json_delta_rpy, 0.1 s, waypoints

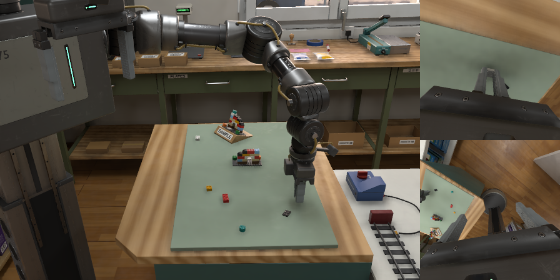R 456 -41 1362, 0 0 -100, 0 -100 0, 110. L 509 483 896, 0 0 -100, 69 -73 0, 15. Base. Camera 970 -316 1545, -63 63 -46, 72 70 -3

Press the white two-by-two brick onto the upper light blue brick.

{"right": {"position": {"x": -0.7, "y": -0.2, "z": 0.2}}, "left": {"position": {"x": -35.7, "y": 14.7, "z": 47.4}, "rotation": {"roll": 0.0, "pitch": -0.2, "yaw": -0.6}, "grip": 0.06}}
